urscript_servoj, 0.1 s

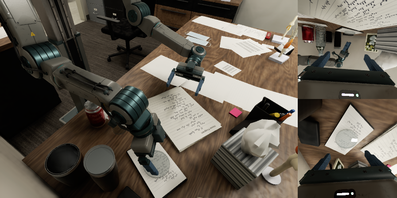R joints 24 10 72 17 -75 -22, 689 -306 105, 36 12 -92, -31 95 0, 110. L joints 28 -5 47 76 -78 -103, 646 -27 138, 10 -97 -21, 99 10 0, 110. Torso joints 903. Camera 772 -517 566, -35 61 -72, 85 52 2
servoj([0.4144, 0.1666, 1.2593, 0.2929, -1.3080, -0.3778]) # right
rq_move(0) # right
servoj([0.4900, -0.0952, 0.8257, 1.3212, -1.3594, -1.7942]) # left
rq_move(0) # left
set_torso([0.903])

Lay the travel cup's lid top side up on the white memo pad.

servoj([0.4224, 0.1759, 1.3305, 0.2983, -1.3866, -0.3583]) # right
servoj([0.4891, -0.0955, 0.8276, 1.3204, -1.3592, -1.7930]) # left
